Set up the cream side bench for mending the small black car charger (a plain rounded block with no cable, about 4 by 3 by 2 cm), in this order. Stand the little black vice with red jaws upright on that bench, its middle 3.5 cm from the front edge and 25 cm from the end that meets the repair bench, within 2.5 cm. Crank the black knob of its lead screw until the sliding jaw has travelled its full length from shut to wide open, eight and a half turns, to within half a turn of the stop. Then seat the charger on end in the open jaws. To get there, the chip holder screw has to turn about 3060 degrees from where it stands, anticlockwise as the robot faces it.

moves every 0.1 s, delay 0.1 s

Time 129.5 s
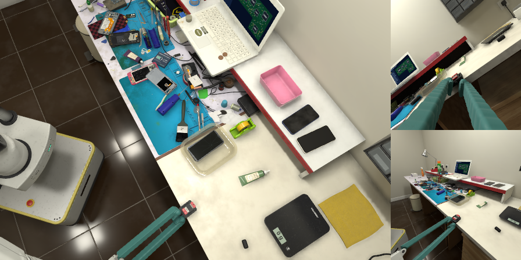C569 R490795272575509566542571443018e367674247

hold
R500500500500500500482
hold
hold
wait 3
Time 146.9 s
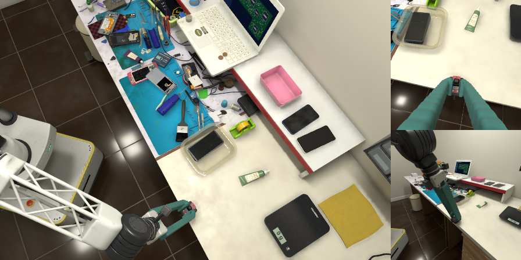C569 R499786275534591524558500419017e357639302

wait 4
R499498500
R499497500
R499498499500499500500
R499500499
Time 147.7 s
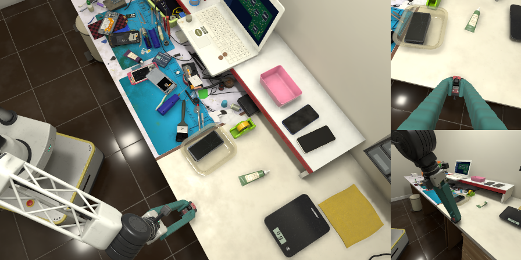C569 R498785275534591524558500419017e357639302

R499502499
R499503500
R500504500
R500504500
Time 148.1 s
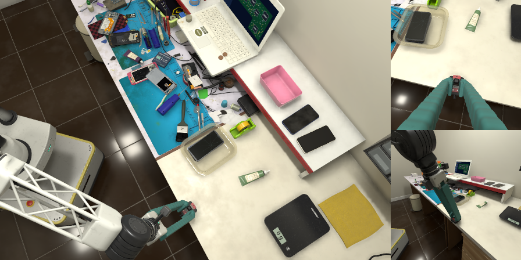C569 R498786275533591525559500419017e357639301

R500504500
R500500500
hold
R500500500
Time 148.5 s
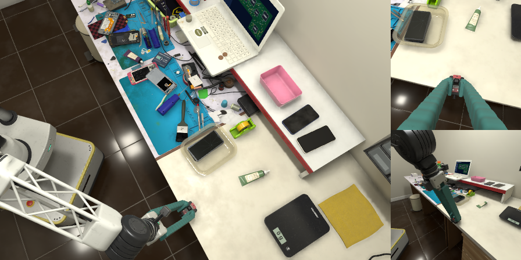C569 R498787275533591525559500419017e357639301

hold
hold
hold
R500500500500500500517
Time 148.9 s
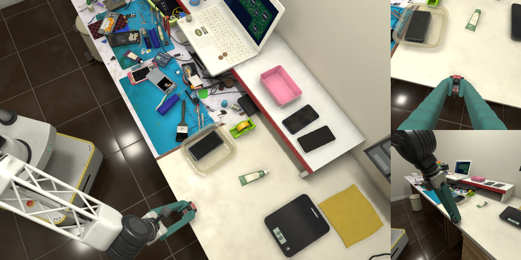C569 R498787275533591525559500419017e357639301

hold
hold
hold
hold
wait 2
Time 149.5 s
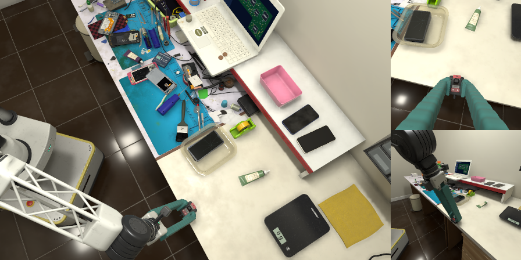C569 R498787275533591525559500419033e357639301

R499497499
R497493498
R496490497
R496489497
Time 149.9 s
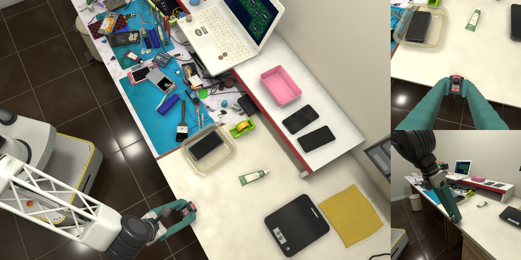C569 R498786274533591524559500419034e356639301

R495487497501500500500
R493483496
R489476492501500499500
R484469488501500498500
